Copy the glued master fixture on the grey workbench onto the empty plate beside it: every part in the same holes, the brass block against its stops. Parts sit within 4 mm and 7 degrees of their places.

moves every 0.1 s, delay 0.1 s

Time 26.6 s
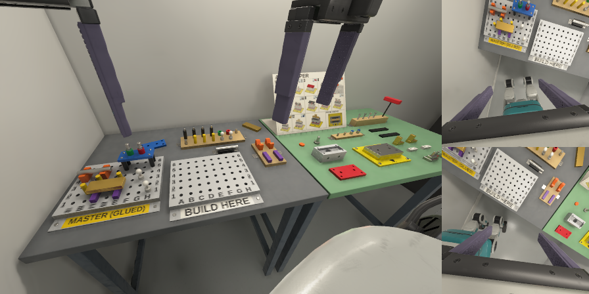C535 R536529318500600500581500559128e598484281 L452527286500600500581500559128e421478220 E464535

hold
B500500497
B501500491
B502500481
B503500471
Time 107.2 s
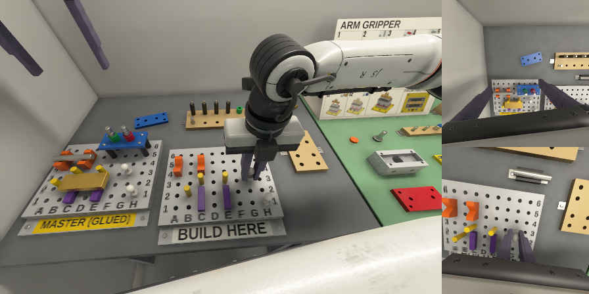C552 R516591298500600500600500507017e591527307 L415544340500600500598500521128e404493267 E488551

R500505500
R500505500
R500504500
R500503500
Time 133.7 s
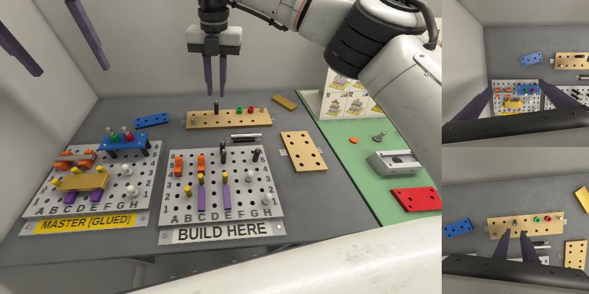C552 R495575363500600500599500483027e549520313 L415544340500600500598500521128e404493267 E488551

R499511505
R499507502
hold
hold
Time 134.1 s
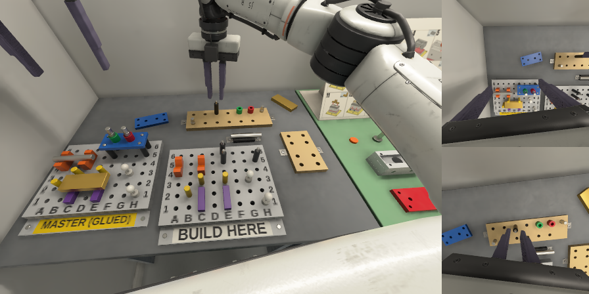C552 R494580366500600499598500481027e546523313 L415544340500600500598500521128e404493267 E488551

R500500500
hold
R500503500
R500510500
R500518500
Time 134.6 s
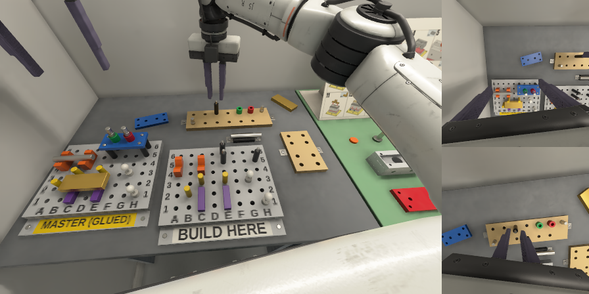C552 R494580366500600500598500481027e546523313 L415544340500600500598500521128e404494267 E488551

R501524500
R500522500
R500515500
R500508500
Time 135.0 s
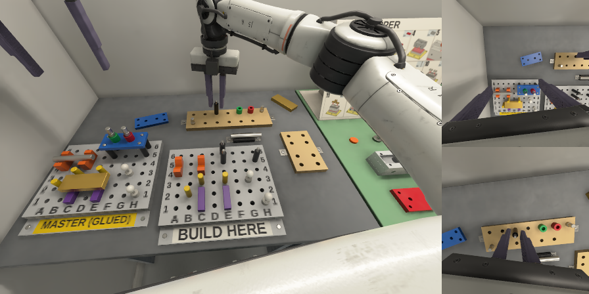C552 R494589366500600500598500481027e547527313 L415544340500600500598500521128e404493267 E488551

hold
hold
R500500500500500500473
hold
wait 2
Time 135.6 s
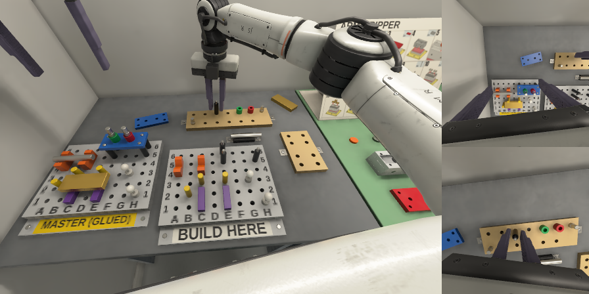C552 R495591366500600500598500481027e548528314 L415544340500600500598500521128e404493267 E488551

hold
hold
R500499500
R500494500
R500488499
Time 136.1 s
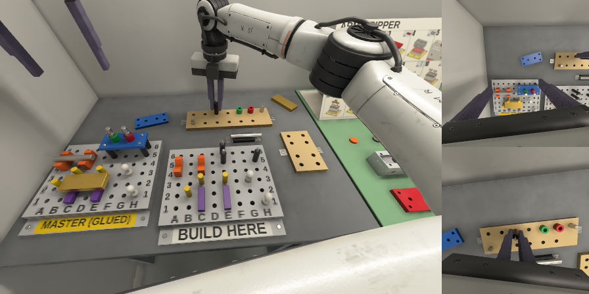C552 R495591366500600500598500481015e548528314 L415544340500600500598500521128e404493267 E488551

R500480499
R502475496
R509476485
R517481474
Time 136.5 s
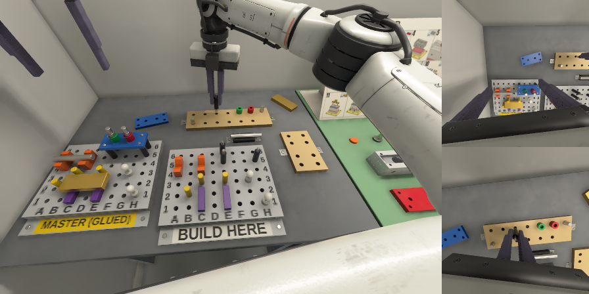C552 R495583365500600500598500481015e548525313 L415544340500600500598500521128e404493267 E488551

R523487464
R526492458e549494496
R527497455
R527501454
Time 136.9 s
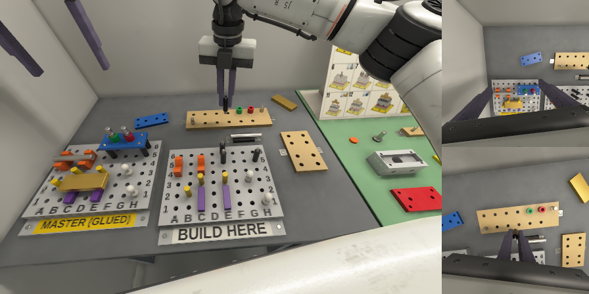C552 R504577351500600501598500481015e568521313 L415544340500600500598500521128e404493267 E488551

R527503455
R526506457
R523508462
R519510468
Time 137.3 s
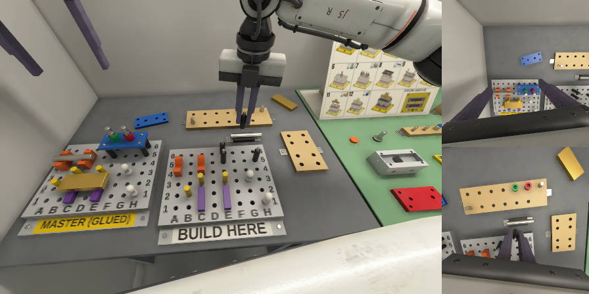C552 R516578332500600501598500481015e586522308 L415544340500600500598500521128e404493267 E488551

R513512477
R508514486
R504512493
R501509497
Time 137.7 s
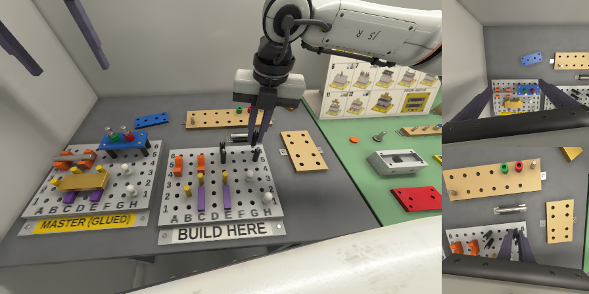C552 R522583321500600500598500481015e595525305 L415544340500600500598500521128e404493267 E488551

hold
hold
R500500501
hold
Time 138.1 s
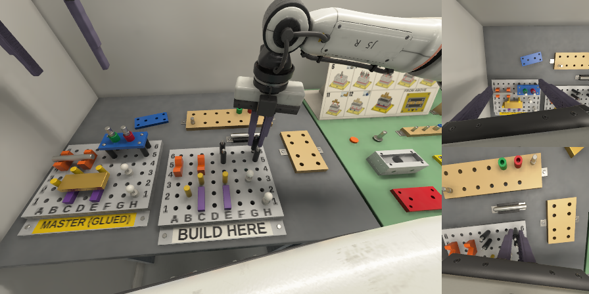C552 R522585320500600500598500481015e595526305 L415544340500600500598500521128e404493267 E488551

R500501500
R500502500
R500504500
R500506500
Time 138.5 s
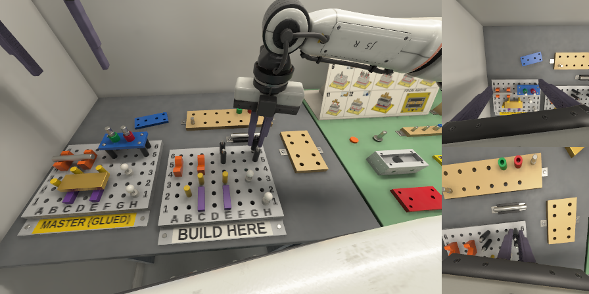C552 R522586321500600500598500481015e595526305 L415544340500600500598500521128e404493267 E488551

R500506500
R500505500
R500505500
hold
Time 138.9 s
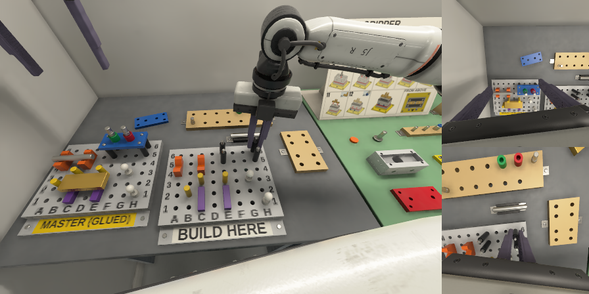C552 R522589321500600500598500481015e595527305 L415544340500600500598500521128e404493267 E488551

R500501500
hold
hold
R500500500500500500510 L502505502500502500460
R500499500500500500508 L505511505500505500460
